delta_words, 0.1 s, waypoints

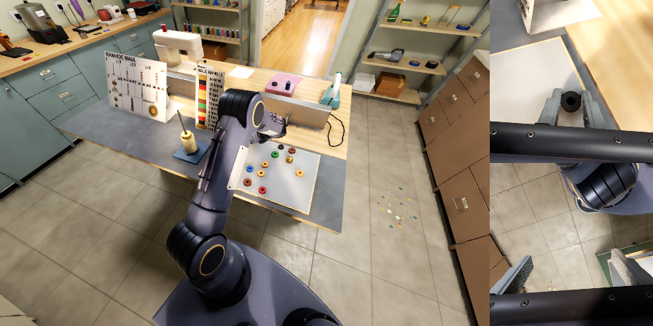R 347 303 -67, 0 100 0, -82 0 57, 110. L 23 626 669, -47 71 52, 75 0 66, 28. Camera 653, 0 78 62, 100 0 0

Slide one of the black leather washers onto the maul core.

R right 0 tipaway 0 L left 5 up 26 near 1 tipaway 1 close 28
